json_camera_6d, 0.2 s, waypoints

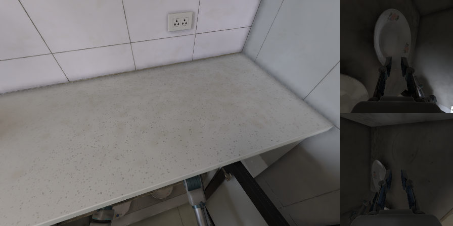R 54 251 851, -19 -18 97, 42 87 25, 24. L -134 212 870, 51 -7 86, 57 -72 -40, 24. Base. Camera 871, 0 -65 -76
{"right": {"position": [0.054, 0.251, 0.851], "rotation": [0.889, -0.450, 0.088, 0.419, 0.874, 0.246], "gripper": 0.024}, "left": {"position": [-0.134, 0.212, 0.870], "rotation": [-0.640, -0.695, 0.330, 0.573, -0.716, -0.398], "gripper": 0.024}, "base": [0.000, 0.000, 0.000]}

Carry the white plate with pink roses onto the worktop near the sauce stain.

{"right": {"position": [0.053, 0.252, 0.852], "rotation": [0.889, -0.450, 0.088, 0.418, 0.874, 0.245], "gripper": 0.024}, "left": {"position": [-0.134, 0.212, 0.871], "rotation": [-0.640, -0.694, 0.329, 0.572, -0.717, -0.398], "gripper": 0.024}, "base": [0.001, 0.000, 0.000]}
